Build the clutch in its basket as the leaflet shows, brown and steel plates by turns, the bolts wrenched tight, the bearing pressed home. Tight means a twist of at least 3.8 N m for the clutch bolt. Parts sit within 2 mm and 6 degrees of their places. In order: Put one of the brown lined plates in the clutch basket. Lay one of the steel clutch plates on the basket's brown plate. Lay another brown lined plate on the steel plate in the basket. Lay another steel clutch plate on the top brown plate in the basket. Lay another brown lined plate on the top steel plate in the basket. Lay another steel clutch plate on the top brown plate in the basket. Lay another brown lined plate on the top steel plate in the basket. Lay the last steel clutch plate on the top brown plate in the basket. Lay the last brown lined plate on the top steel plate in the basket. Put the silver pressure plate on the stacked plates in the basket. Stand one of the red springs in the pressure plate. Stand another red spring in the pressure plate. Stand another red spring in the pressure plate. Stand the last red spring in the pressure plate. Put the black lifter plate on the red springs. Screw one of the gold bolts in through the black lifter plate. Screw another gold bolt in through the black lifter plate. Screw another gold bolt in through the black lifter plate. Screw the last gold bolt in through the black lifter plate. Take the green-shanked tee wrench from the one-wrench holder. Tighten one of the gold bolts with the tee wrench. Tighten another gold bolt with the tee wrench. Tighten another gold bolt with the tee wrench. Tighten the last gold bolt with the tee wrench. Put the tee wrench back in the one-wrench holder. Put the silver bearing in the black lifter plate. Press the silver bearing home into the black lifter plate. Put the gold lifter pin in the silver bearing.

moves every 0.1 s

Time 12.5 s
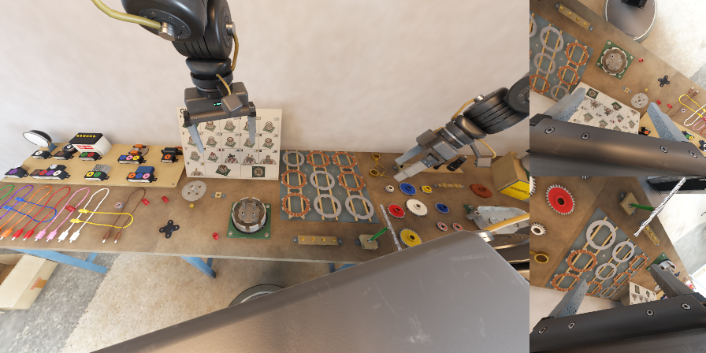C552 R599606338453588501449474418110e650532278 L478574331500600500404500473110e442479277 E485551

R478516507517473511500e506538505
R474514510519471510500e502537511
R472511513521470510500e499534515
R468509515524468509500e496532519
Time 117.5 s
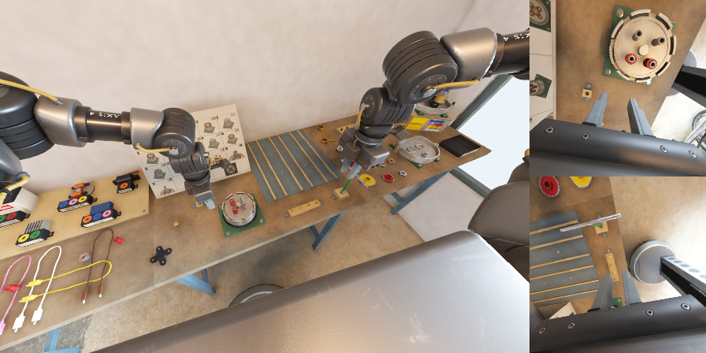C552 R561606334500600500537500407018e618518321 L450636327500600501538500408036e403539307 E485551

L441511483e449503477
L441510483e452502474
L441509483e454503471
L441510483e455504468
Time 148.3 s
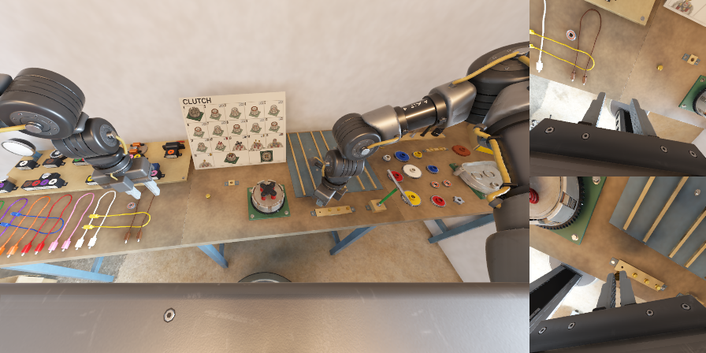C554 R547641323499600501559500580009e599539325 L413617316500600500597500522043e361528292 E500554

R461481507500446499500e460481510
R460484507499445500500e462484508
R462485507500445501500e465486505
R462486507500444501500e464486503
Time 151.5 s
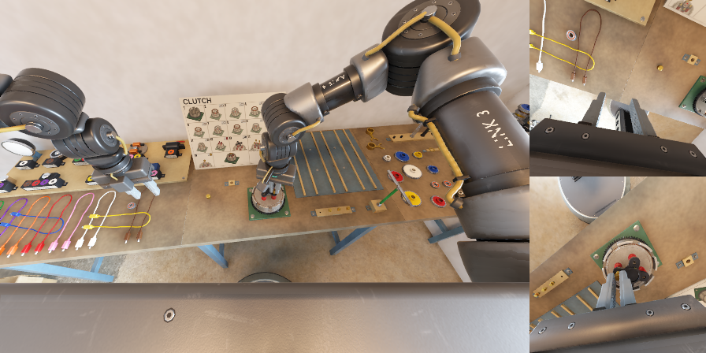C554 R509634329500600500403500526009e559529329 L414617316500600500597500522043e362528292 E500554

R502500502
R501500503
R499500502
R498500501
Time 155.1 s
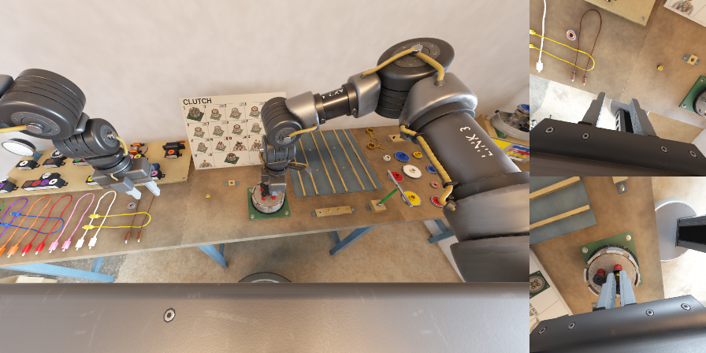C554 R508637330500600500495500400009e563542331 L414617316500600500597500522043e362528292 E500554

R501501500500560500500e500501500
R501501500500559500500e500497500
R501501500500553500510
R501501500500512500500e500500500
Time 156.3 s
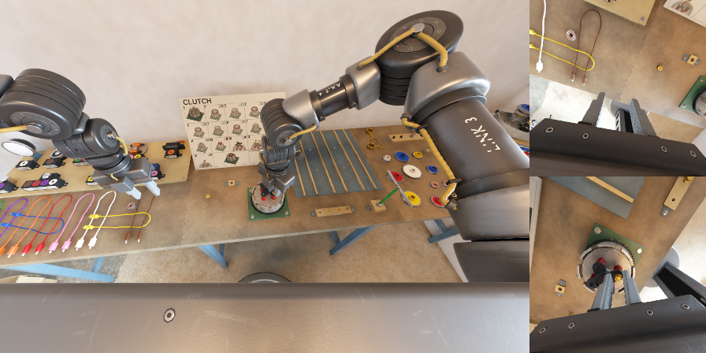C554 R508638330500600500577500437019e559534330 L414617316500600500597500522043e362528292 E500554

R500500499500440500500e495488497
R500499500500440500500
R500499500500440500500
R500500500500439501500e493488496
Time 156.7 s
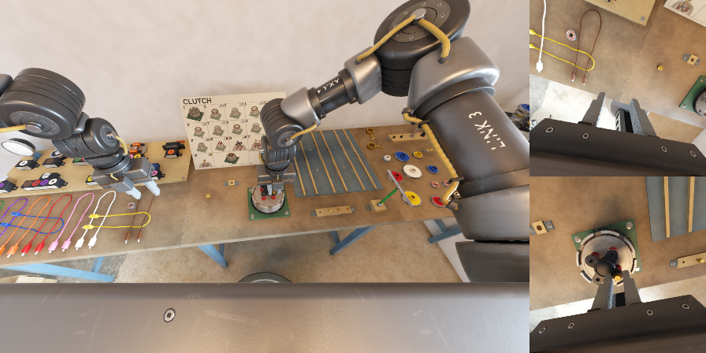C554 R508637330500600500598500521019e557529329 L414617316500600500597500522043e362528292 E500554

R501500500500439501500
R500500500500440500500
R500500500500441500500
R500500500500440500500e498497499
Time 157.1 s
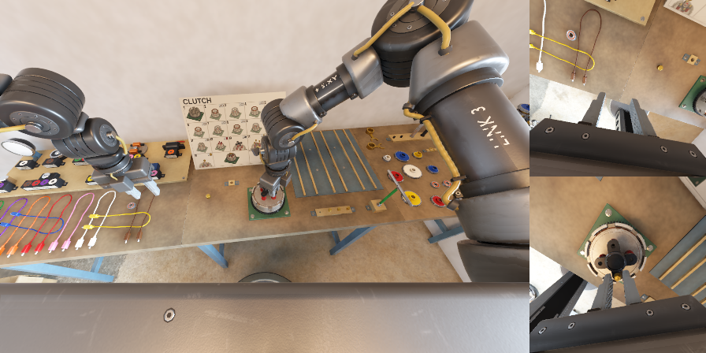C554 R508637330500600500545500589019e554525327 L414617316500600500597500522043e362528292 E500554

R501500500500439500500
R500500500500440500500e500500500
R500499500500440500500
R500500499500439500500e502501501
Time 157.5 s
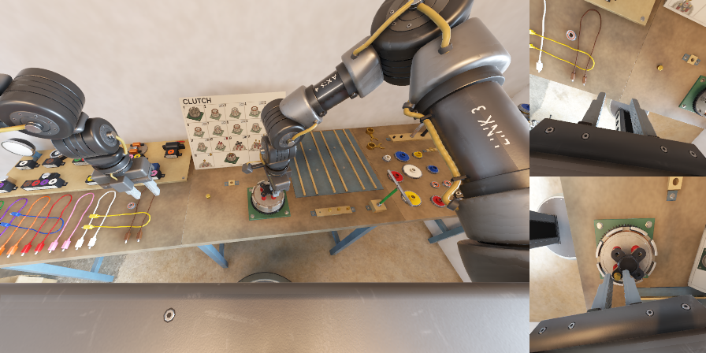C554 R508637330500600500458500591019e553524327 L414617316500600500597500522043e362528292 E500554

R500500499500439500500e502502501
R500500500500440500500
R500500500500448500481
R500500500500488500500
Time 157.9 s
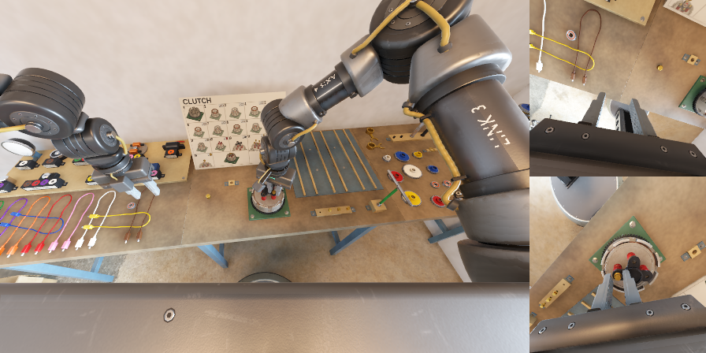C554 R508637330500600500407500537014e552523326 L414617316500600500597500522043e362528292 E500554

R500500500500533500500
R501500500500556500500
R501500500500561500500
R501500500500561500500e509509504
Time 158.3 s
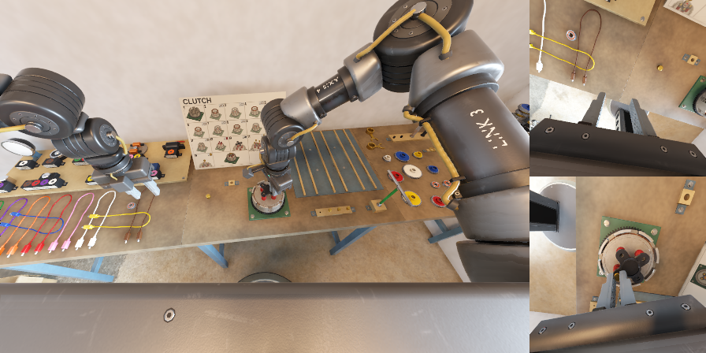C554 R508637329500600500461500592009e556527328 L414617316500600500597500522043e362528292 E500554

R501500500500560500500
R501500500500561500500
R501500500500560500500
R501500500500560500500e504509502
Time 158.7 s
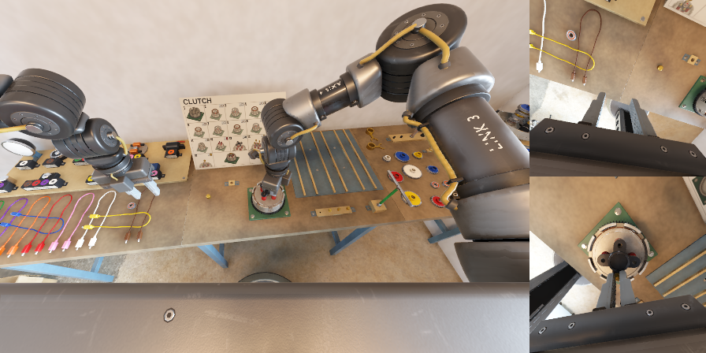C554 R508637329500600500548500588009e559533329 L414617316500600500597500522043e362528292 E500554

R501500500500560500500
R501500500500560500500
R501500500500561500500
R501500500500561500500
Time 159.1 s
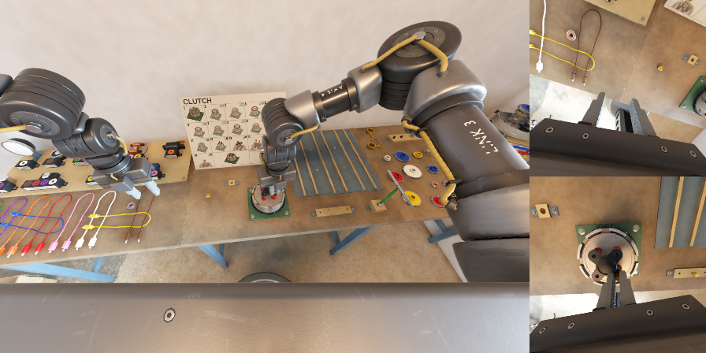C554 R508637330500600500599500517009e562537331 L414617316500600500597500522043e362528292 E500554

R501499500500561500500e502508501
R501499500500560500500
R501499500500560500500
R501499500500560500500
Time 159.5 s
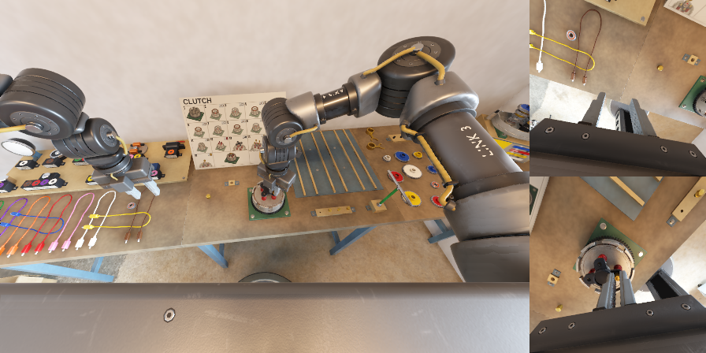C554 R508637330500600500575500434009e563542331 L414617316500600500597500522043e362528292 E500554

R501499500500560500500e500500500
R501499500500561500500e496496499
R501499500500560499500
R501499500500560499500e499499500
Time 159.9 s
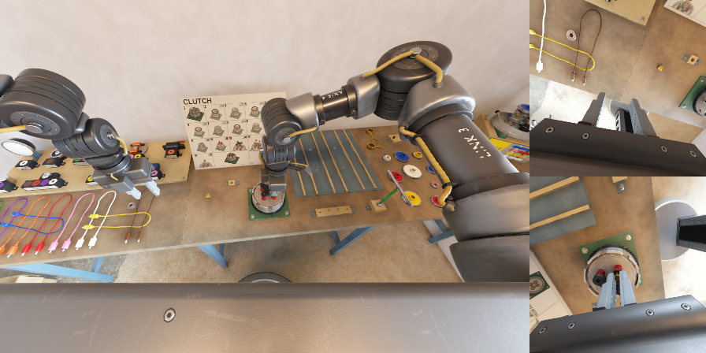C554 R508637330500600500495500400009e564543331 L414617316500600500597500522043e362528292 E500554

R501499500500560500500e500496500
R501499500500559500500
R501499500500555500500e501506500
R501499500500535500500
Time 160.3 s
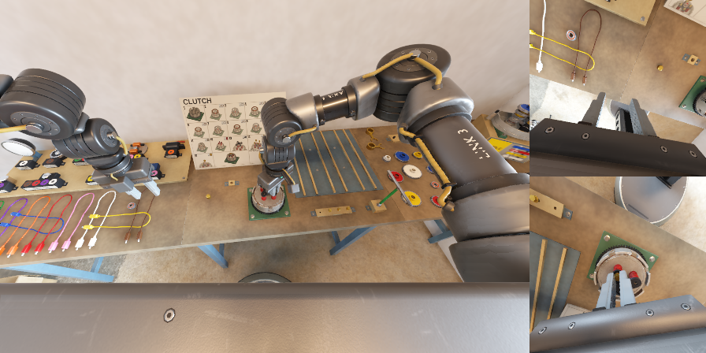C554 R508637330500600500423500436009e564544332 L414617316500600500597500522043e362527292 E500554

R501499500500514500500
hold
hold
R501499500500474500510
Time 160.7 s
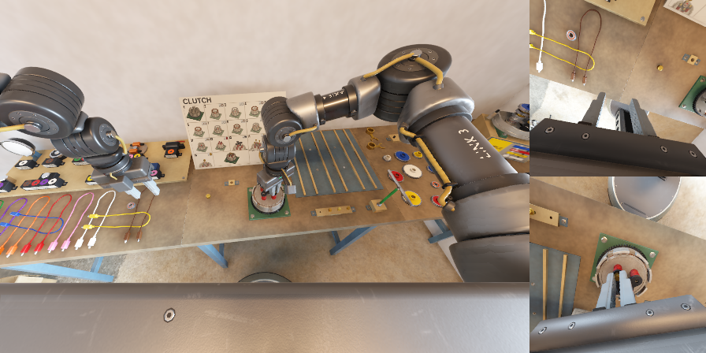C554 R508637330500600500422500437009e564544332 L414617316500600500597500522043e362528292 E500554

R501499500500449500500
R501499500500439500500e496487499
R500499499500440500500
R499499500500440500500
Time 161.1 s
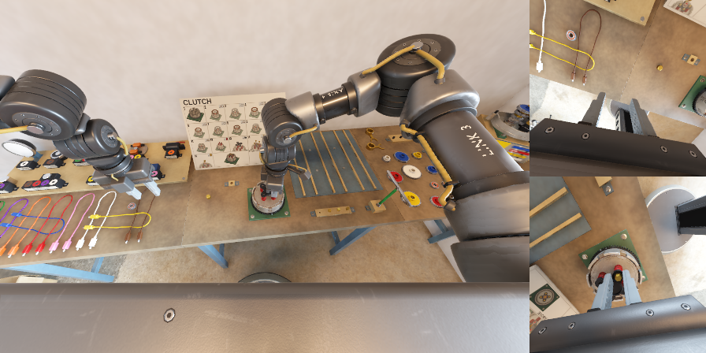C554 R508638330500600500499500400019e563541331 L414618316500600500597500522043e362528292 E500554

R500500500500439500500e495489498
R500500500500439500500
R500500500500440500500e493486497
R500500499500440500500
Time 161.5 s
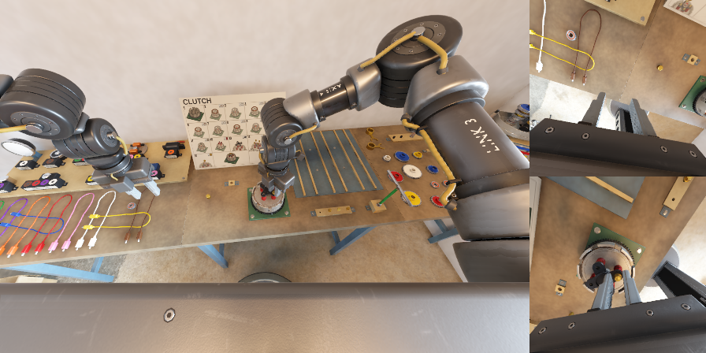C554 R508637330500600500577500436019e560535330 L414617316500600500597500522043e362528292 E500554

R500499499500440500500
R500499500500439501500
R500500501500440501500e494488497
R500500500500440500500
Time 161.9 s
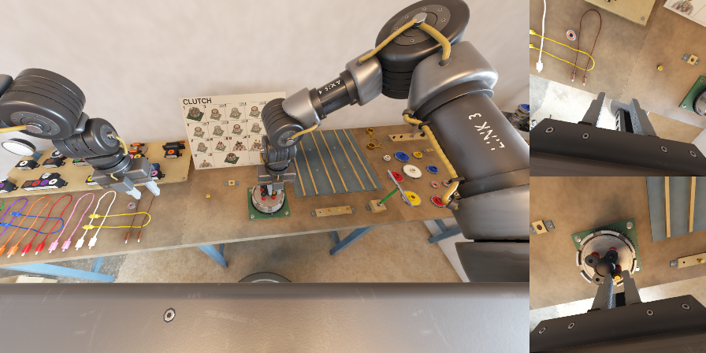C554 R508637330500600500598500521019e558531329 L414617316500600500597500522043e362528292 E500554

R500500500501440500500
R500500499500440500500
R500499500500439500500e491487495
R500500500500439500500
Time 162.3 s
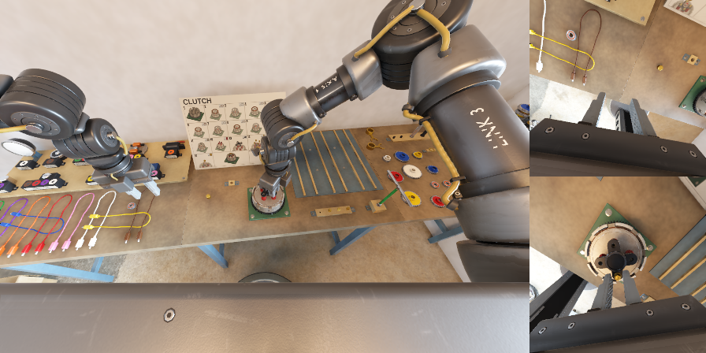C554 R508637330500600500544500590019e554526327 L414617316500600500597500522043e362528292 E500554

R501500500500440500500e499497499
R500500500500440500500
R500500500500439500500e501500500
R500500500500440500500e503501501
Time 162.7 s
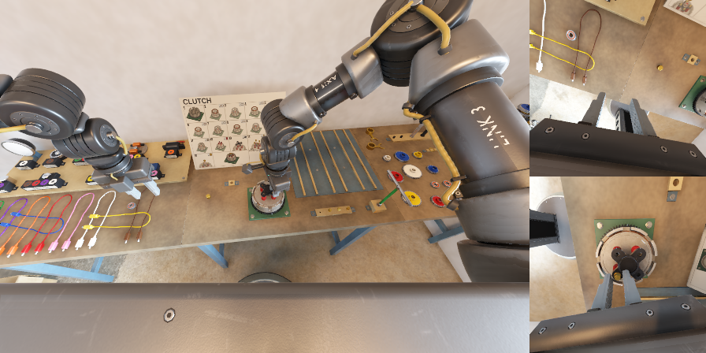C554 R508637330500600500458500591019e553524327 L414617316500600500597500522043e362528292 E500554

R500500499499440500500
R500500500500439500500e500499500
R500500500500448500481
R501500500500489500500
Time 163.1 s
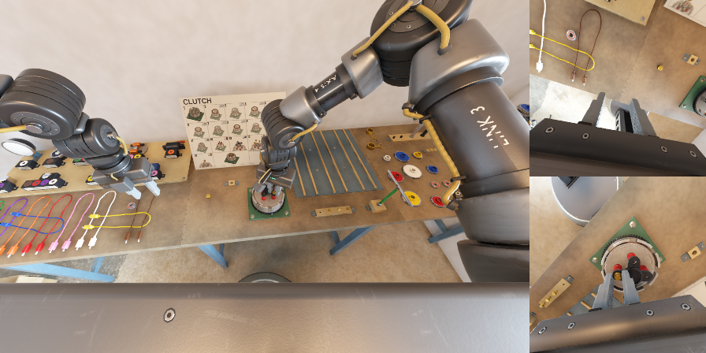C554 R508637330500600500407500537010e553524327 L414617316500600500597500522043e362528292 E500554

R501499500500534500500
R501499500500556500500
R500500500500561500500
R500500500500561500500
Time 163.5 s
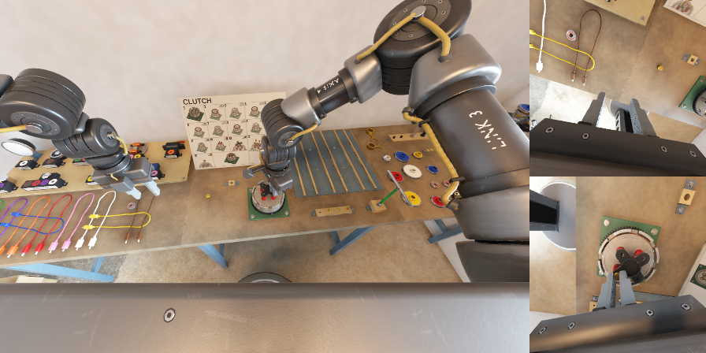C554 R508637330500600500461500592009e556529328 L414617316500600500597500522043e362528292 E500554

R500500500500560500500
R500500500500561500500e508509503
R500500500500560500500
R500500500500560500500
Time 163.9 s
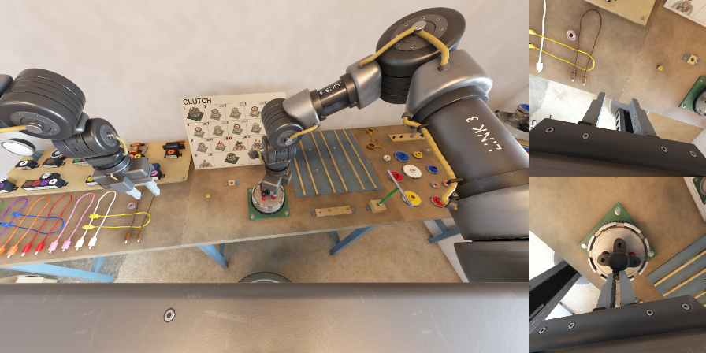C554 R508637330500600500548500588009e559533330 L414617316500600500597500522043e362528292 E500554

R500500500500560500500
R500500500500560500500e505509502
R501500501501561500500
R501500501501560500500
